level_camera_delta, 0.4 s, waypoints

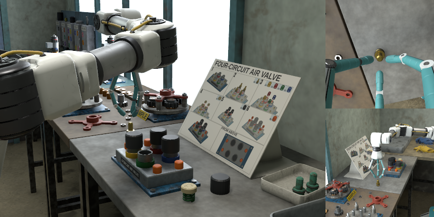R -107 349 1293, 0 100 0, -32 0 -95, 28, tips 0 -20 199, 18 10 200, -18 10 200. Camera 433, 0 25 97, 100 0 0

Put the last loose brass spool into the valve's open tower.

R503536500501499501499t500500500i500500500m500500500
